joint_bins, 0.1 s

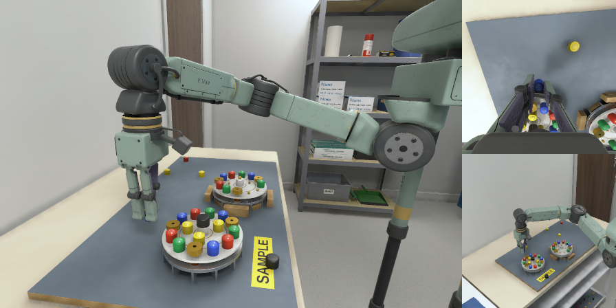R joints 22 104 -83 85 -77 97 -111, 747 212 87, 1 0 -100, -7 -100 0, 17. Torso joints 618. Base. Camera 542 596 315, 13 -95 -28, -99 -14 2

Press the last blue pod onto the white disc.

139 129 135 142 133 130 123 1 128 128 128 128
